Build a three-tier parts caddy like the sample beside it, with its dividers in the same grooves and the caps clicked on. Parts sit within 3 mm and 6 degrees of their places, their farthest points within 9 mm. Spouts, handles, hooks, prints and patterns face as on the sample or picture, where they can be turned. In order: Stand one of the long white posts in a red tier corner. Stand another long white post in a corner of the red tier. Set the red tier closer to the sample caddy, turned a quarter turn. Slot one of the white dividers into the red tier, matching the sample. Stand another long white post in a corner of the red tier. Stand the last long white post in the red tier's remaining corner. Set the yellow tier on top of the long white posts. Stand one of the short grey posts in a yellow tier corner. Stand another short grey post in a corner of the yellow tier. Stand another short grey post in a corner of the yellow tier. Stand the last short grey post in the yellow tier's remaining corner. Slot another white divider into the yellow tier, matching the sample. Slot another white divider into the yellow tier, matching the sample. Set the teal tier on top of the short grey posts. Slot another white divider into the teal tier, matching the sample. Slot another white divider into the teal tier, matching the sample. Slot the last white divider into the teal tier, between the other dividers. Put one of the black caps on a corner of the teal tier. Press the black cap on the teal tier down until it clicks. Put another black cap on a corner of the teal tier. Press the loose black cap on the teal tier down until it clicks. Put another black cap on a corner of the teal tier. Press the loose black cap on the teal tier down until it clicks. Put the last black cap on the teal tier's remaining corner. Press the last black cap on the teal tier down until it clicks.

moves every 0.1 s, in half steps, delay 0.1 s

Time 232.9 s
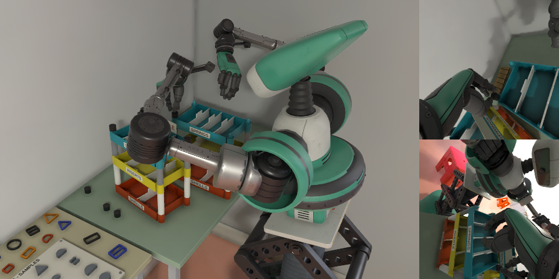C532 R522669588474595481548495412016t515531624i524563626m506562626r490541566l478539560e595651629 L479677573500600499538499408014t510469620i527440628m502439627r490459566l479461559e473641468

Lt502502502i500494500
Lt502500502i500492500
Li500494499m502500499
Lt502499501i499495499
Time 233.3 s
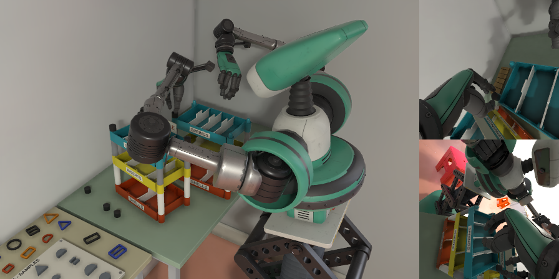C532 R522669588474595481548495412016t515531624i524563626m506562626r490541566l478539560e595651629 L479676573500600499538499408021t512473623i525438628m504435626r490459566l479461559e473640468

Li500495499
Li499499498
hold
Lt501500501i499511498m501503500
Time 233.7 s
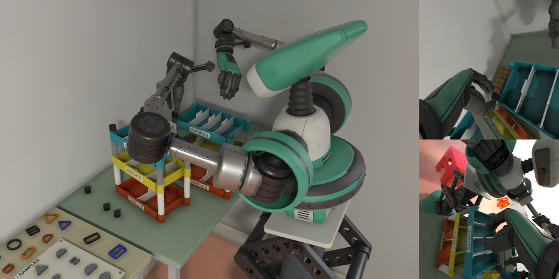C532 R522669588474595481548495412016t515531624i524563626m506562626r490541566l478539560e595651629 L479676573500600499538499408022t514472623i524434626m506435625r490459566l479461559e473640468

L501500499t501497501i500507499m501505500
Li500506500m500505500
L500502500t501496500i500503500m500506500
L500502500t500495500m500505500
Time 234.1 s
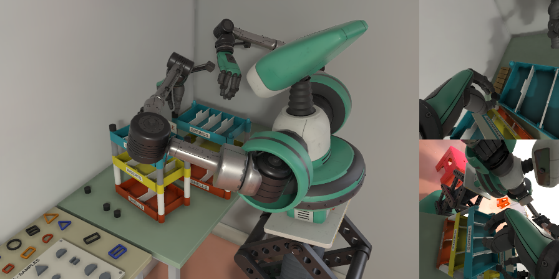C532 R522669588474595481548495412016t515531624i524563626m506562626r490541566l478539560e595651629 L479677573500600499538499408014t515470624i524442625m506440626r490459566l479461559e473640468

L500502500t500495500
Lt500495500
Lt500498499i499501499m500502499
Lt501492498i499504499m500504498r500500498l500500499
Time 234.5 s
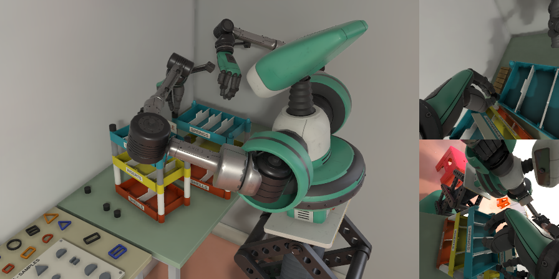C532 R522669588474595481548495412016t515531624i524563626m506562626r490541566l478539560e595651629 L479677573500600499538499408005t515464624i524444625m506444626r490459566l479461559e473641468

Lt500499500i500500501m500499500r500501500l500500501
L500500500t500500501i500499501m500498501
Lr500500501
L501504499503502500500
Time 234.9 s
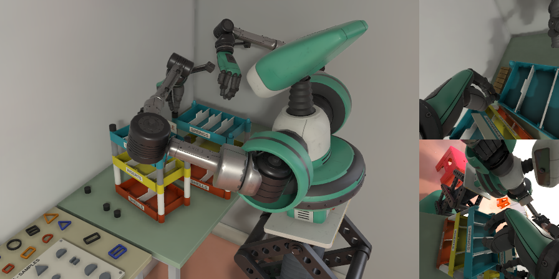C532 R522669588474595481548495412016t515531624i524563626m506562626r490541566l478539560e595651629 L479677573500600499538499408001t515461624i524445626m506445625r490460566l478461560e473641468

L501506499
L501510496500500500500
L503514494
L503518494497500497500
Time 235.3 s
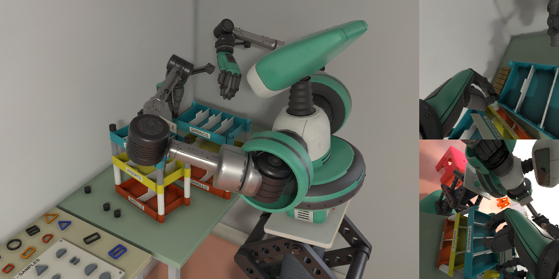C532 R522669588474595481548495412016t515531624i524563626m506562626r490541566l478539560e595651629 L479678573500600501538500407002t515462625i523445626m506445625r490460566l478461560e472641467

L506520494e500500500
L504520496
L504520496m500498502
L501520496496500499500
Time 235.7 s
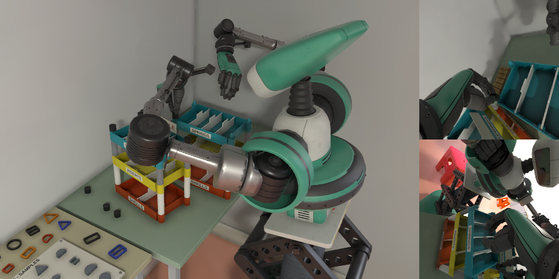C532 R522669587474595481548495412016t515531624i524563626m506562626r490541566l478539560e595651629 L480678573501600501538500407002t515462625i523445626m506445624r490460566l478461560e472641467

Lm500498503
hold
Lm500497504
hold
L504526496
L504534496494500497500m501496504
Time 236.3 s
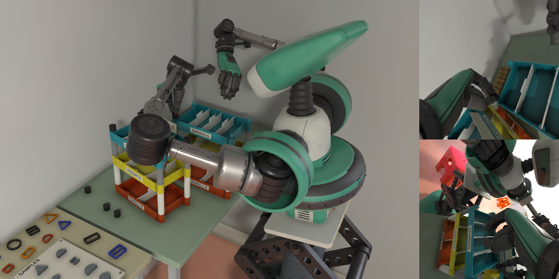C532 R522669587474595481548495412016t515531624i524563626m506562626r490541566l478539560e595651629 L480678573500600500538500407002t515462625i523445626m506446624r490460566l478461560e473641467

L503540494
L503544494t500499500m501495505
hold
Lt500498499m501494506
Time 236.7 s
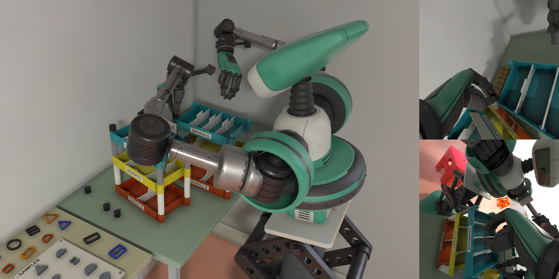C532 R522669587474595481548496412016t515531624i524563626m506562626r490541566l478539560e595651629 L480678573500600500538501407002t515463625i523445626m506446623r490460566l478461560e472641467

hold
Lm501493507
R496498504 L504536496t500500499i500496500m501489507
R496490516500506500500 L501504499496500496500t500507499i500491500m500481507
R498478531500512500500 L497468503499500499500t500514499i500486500m500472506
R500462555500522500500 L489450503501502501500t500517500i500485500m500469504
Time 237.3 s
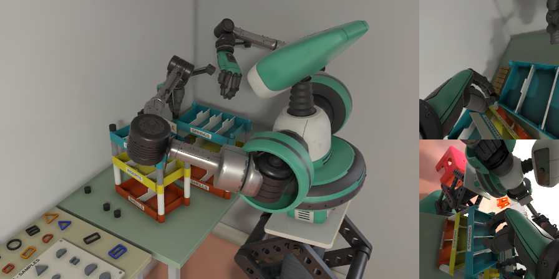C532 R522668588473595481547495412016t515531624i524563626m506562626r490541566l478539560e595651629 L480678572501600499538499407007t515464624i523441626m506444625r490460566l478461560e473641467

R502446571500530500500 L479444496503502503500t500511501m500491498
R502438582500536500500 L454460481501502501500m500504496e499490477
R501436586500538500500 L424468469503502503500m500509497e498494468
R498436589500538500500 L401484462502504504500
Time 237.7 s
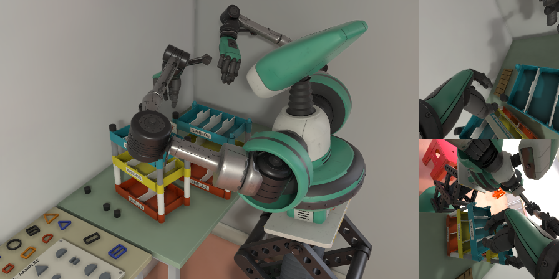C532 R522659602470594486529495404016t515531624i524563626m506562626r490541566l478539560e598650629 L475669572499600501537501407042t515480624i523427626m506421627r490460566l478461560e473638466

R497436588503538500500 L393494459502506504500
R499442585501536499500 L391502458502504504500
R499444579501534499500 L391502458502504504500
R500456561501526501500e490476496 L389502458502504504500
